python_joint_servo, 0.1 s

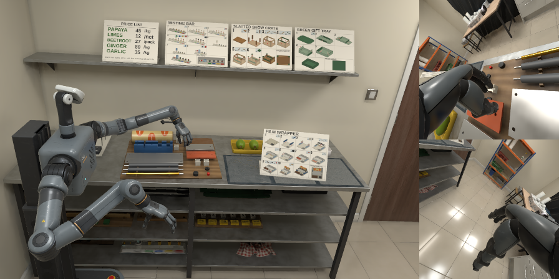R joints 2 65 1 138 48 -83 43, 490 -303 187, 0 0 -100, 100 -1 0, 96, tips 17 -13 122, 29 106 123, 6 107 125, -18 107 121. L joints 22 68 4 72 90 -81 -59, 566 561 147, 9 8 -99, -69 72 0, 36, tips 17 -21 123, 26 -73 125, 6 -73 125, -15 -73 121. Torso joints 676. Base. Camera 604 -1411 1131, 6 90 -43, 100 -4 6
right.servo_j([0.029, 1.141, 0.012, 2.407, 0.845, -1.450, 0.756])
right.gripper.move(0.096)
right.move_thumb(0.017, -0.013, 0.122)
right.move_index(0.029, 0.106, 0.123)
right.move_middle(0.006, 0.107, 0.125)
right.move_ring(-0.018, 0.107, 0.121)
left.servo_j([0.382, 1.181, 0.061, 1.261, 1.574, -1.412, -1.021])
left.gripper.move(0.036)
left.move_thumb(0.017, -0.021, 0.123)
left.move_index(0.026, -0.073, 0.125)
left.move_middle(0.006, -0.073, 0.125)
left.move_ring(-0.015, -0.073, 0.121)
torso.move(0.676)
base.move(0.000, 0.000, 0.000)

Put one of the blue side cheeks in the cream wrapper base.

left.servo_j([0.386, 1.215, 0.104, 1.093, 1.652, -1.546, -1.353])
left.move_middle(0.006, -0.072, 0.125)
